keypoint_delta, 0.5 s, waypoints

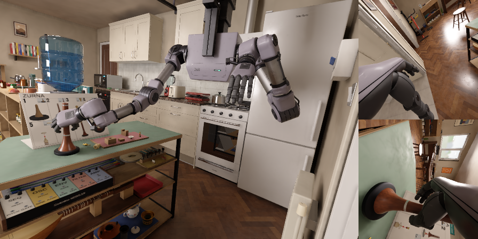R -529 259 827, -47 61 64, -81 0 -59, 40, tips 15 19 125, 23 74 126, 5 74 125, -13 75 122, -34 75 110. L 209 36 658, 0 100 0, 46 0 89, 96, tips 15 12 123, 26 -105 124, 5 -106 125, -16 -106 122, -40 -102 103. Base. Camera 377, 2 20 98, 100 -8 0

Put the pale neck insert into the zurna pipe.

R536490452503500502495500496t500500500i500500500m500501500r500500500l500500500 B500500500
